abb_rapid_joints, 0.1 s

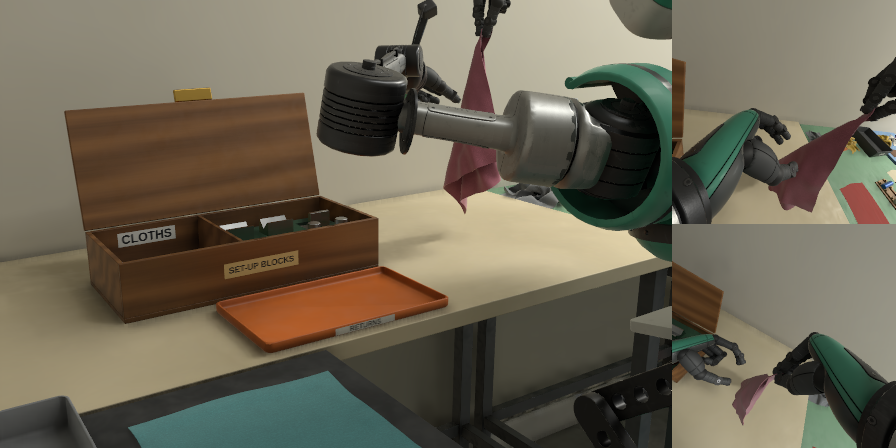R joints 129 25 -76 79 85 -92 59, 553 -26 399, 0 18 -98, 100 0 0, 0, tips 15 41 125, 24 49 125, 6 48 125, -10 43 56, -22 42 51. L joints 120 62 -99 111 103 -26 71, 560 58 284, 1 -89 -46, -100 -1 0, 36, tips 15 -21 125, 24 -73 126, 6 -73 126, -10 -41 66, -21 -40 59. Torso joints 202. Base. Camera -514 946 434, 82 -50 -27, -52 -85 -1
T_ROB_R: MoveAbsJ [129.2,24.5,-75.8,78.5,85.3,-92.0,58.9], vmax, fine, tool0;
T_ROB_R: g_MoveTo 0.0;
T_ROB_R: Set_thumb [15.0,40.7,125.2];
T_ROB_R: Set_index [23.7,49.1,125.3];
T_ROB_R: Set_middle [6.0,48.1,124.7];
T_ROB_R: Set_ring [-10.1,42.6,55.9];
T_ROB_R: Set_little [-22.0,42.1,50.9];
T_ROB_L: MoveAbsJ [119.7,61.5,-98.8,110.5,102.8,-26.0,71.3], vmax, fine, tool0;
T_ROB_L: g_MoveTo 36.2;
T_ROB_L: Set_thumb [15.2,-21.4,124.5];
T_ROB_L: Set_index [23.7,-72.5,125.6];
T_ROB_L: Set_middle [6.4,-72.7,125.6];
T_ROB_L: Set_ring [-10.2,-40.7,65.7];
T_ROB_L: Set_little [-21.2,-39.6,59.2];
Set_torso [201.6];
Set_base [0.0,0.0,0.0];

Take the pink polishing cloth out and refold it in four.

T_ROB_R: Set_thumb [17.1,59.9,117.8];
T_ROB_R: Set_index [20.7,39.4,121.4];
T_ROB_R: Set_middle [5.4,41.5,120.9];
T_ROB_R: Set_ring [-10.6,42.1,56.5];
T_ROB_R: Set_little [-21.3,41.2,51.5];
T_ROB_L: MoveAbsJ [119.5,62.1,-98.4,110.6,103.7,-26.4,70.2], vmax, fine, tool0;
T_ROB_L: g_MoveTo 36.1;
T_ROB_L: Set_thumb [15.2,-21.6,124.5];
T_ROB_L: Set_index [23.8,-72.6,126.0];
T_ROB_L: Set_middle [6.5,-72.6,125.6];
T_ROB_L: Set_ring [-10.3,-40.7,65.9];
T_ROB_L: Set_little [-21.3,-38.6,60.0];
